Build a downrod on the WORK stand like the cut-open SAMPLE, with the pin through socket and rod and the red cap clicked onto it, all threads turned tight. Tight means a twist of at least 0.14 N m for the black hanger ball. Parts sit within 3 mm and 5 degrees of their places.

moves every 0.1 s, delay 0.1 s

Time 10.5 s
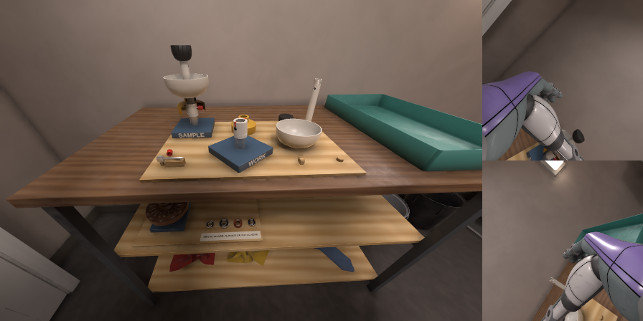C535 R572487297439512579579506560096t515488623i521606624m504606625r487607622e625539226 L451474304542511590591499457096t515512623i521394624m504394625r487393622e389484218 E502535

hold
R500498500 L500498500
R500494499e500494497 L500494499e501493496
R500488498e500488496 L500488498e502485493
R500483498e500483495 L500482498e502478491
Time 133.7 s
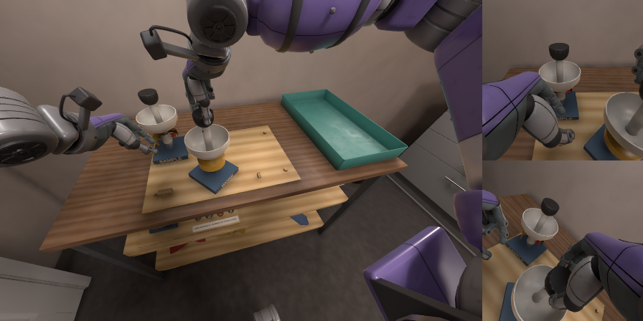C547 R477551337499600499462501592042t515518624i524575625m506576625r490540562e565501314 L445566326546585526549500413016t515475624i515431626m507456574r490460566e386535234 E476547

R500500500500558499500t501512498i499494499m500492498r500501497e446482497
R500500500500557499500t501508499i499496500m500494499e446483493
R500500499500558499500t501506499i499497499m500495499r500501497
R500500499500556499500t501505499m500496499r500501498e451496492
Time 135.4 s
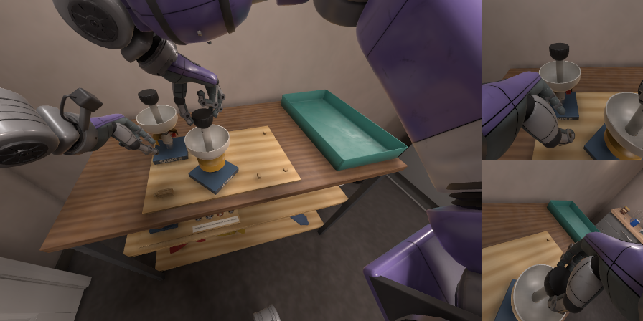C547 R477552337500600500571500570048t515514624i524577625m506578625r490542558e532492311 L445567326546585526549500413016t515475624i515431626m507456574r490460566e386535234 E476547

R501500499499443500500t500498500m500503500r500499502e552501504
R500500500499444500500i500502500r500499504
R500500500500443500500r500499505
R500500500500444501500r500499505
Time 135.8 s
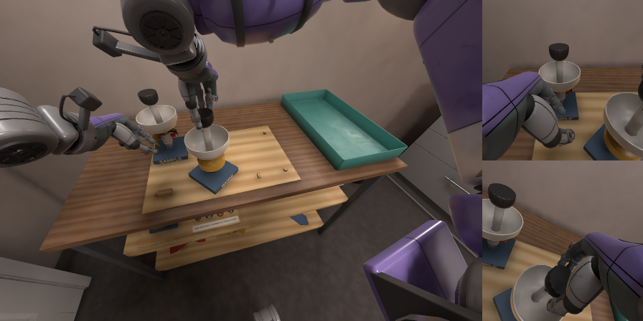C547 R477552336501600500498500600055t515511624i524580625m506581625r490542560e552493313 L445566326546585526549500413016t515475624i515431626m507456574r490460566e386535234 E476547

R501501500499444500500e544522500
R501500501499447500500r500499502
R500500501499451501500r500500501
R499500501499462501500t500505500i499495500m500495500r500500501
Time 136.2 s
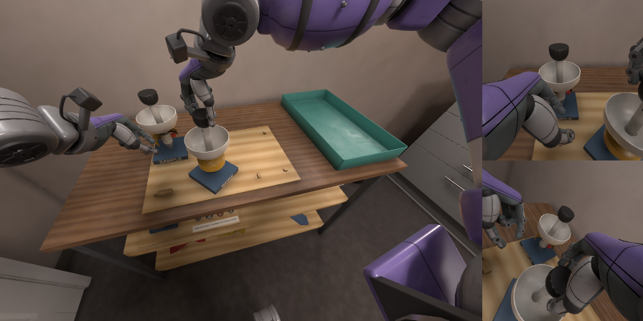C547 R477552336502600501426501567055t515511624i524582625m506582625r490540565e570502314 L445566326546585526549500413016t515475624i515431626m507456574r490460566e386535234 E476547

R500500501500480501500
Rt500505500i500495500m500495500
Rt500504500i500497500m500497500
R500501500499509500500t501513498i500494499m500493498r500500499
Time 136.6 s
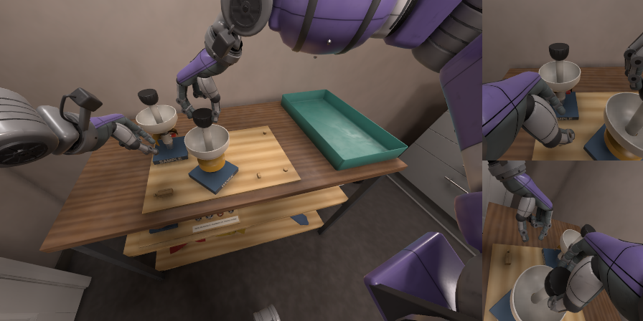C547 R477552336500600501407500537047t515515624i523577625m506577626r490540566e573507314 L445567326546585526549500413016t515475624i515431626m507456574r490460566e386535234 E476547

R500501501499528499500t502529493i499487498m500486496r500500497
R500501500500544499500t504539487i498482496m499480493e486486500
R499500499501553500500t503534490i498484497m499482495r500500497
R499500500501556500500t503531491r500500497
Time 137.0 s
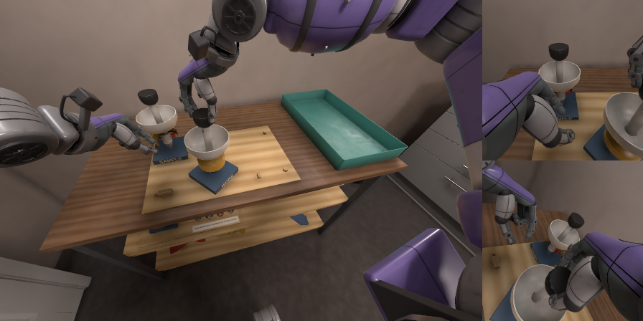C547 R477552337501600500426501567042t515519624i524575625m506576625r490541563e570503314 L445567326546585526549500413016t515475624i515431626m507456574r490460566e386535234 E476547

R500500500500557500500t502525494i499487498m500486496
R500500500500557500500t502518496i499491498m500489497r500501497e448480498
R500500500500557499500t501513498i499493499m501492498r500501497
R500500500500557499500t501510499i499495500m500493499e446487493
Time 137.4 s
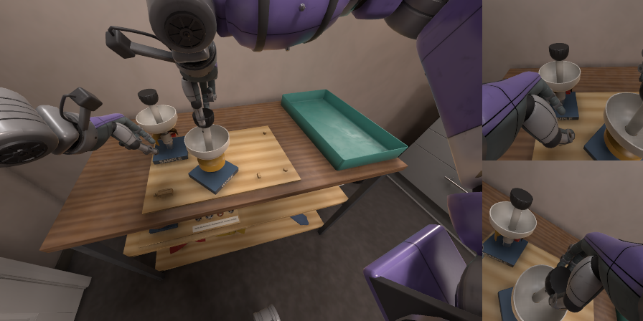C547 R477552337500600500498500600042t515518624i524575625m506576625r490541560e553496314 L445566326546585526549500413016t515475624i515431626m507456574r490460566e386535234 E476547

R500500500500557499500t501508499i500497500m500495499r500501497
R500500499501552499500t501506499i500498500m500496499e455496491
R499500499500531499500t501505499r500501500
R500500499500512500500m500496499r500500502
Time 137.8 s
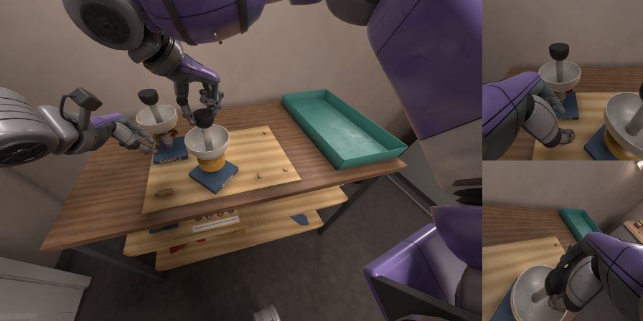C547 R477552337500600500571500571044t515517624i524575625m506576626r490542557e533492312 L445566326546585526549500413016t515475624i515431626m507456574r490460566e386535234 E476547

R501500500500502500500t501510499i499496499m500494499
Rt501515498i499494499m500492498
Rt501519497i499493499m500491498r500500499
Rt501513498i499495499m500494498
